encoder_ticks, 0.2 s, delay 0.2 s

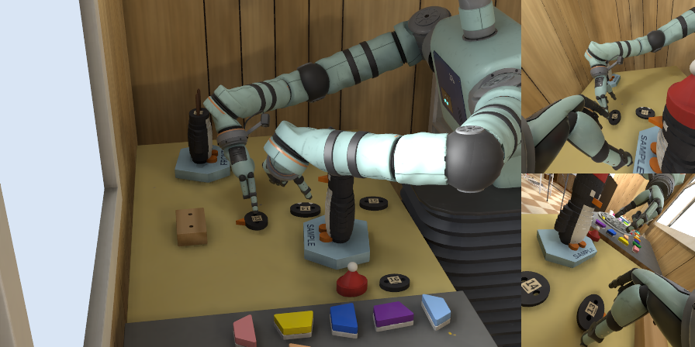R joints 80 19 -46 61 118 -93 -11, 555 58 56, -21 0 -98, 1 100 0, 55, tips 12 -7 104, 13 86 105, 6 36 62. L joints 84 84 -71 105 151 -61 -1, 490 199 151, -38 -32 -87, -64 77 0, 44, tips 13 0 104, 13 -77 105, 5 -36 62. Torso joints 151. Base. Camera 625 1424 805, -6 -89 -45, -100 8 -2
2963,2270,1527,2744,3388,995,1922,55,12,-7,104,13,86,105,6,36,62,2998,3009,1240,3239,3770,1355,2037,44,13,0,104,13,-77,105,5,-36,62,151,0,0,2048

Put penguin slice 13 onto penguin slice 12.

2955,2226,1523,2684,3368,996,1830,55,12,-7,105,12,85,105,6,37,61,2998,3008,1240,3239,3770,1355,2037,44,13,-1,104,13,-78,105,5,-36,62,151,0,0,2048
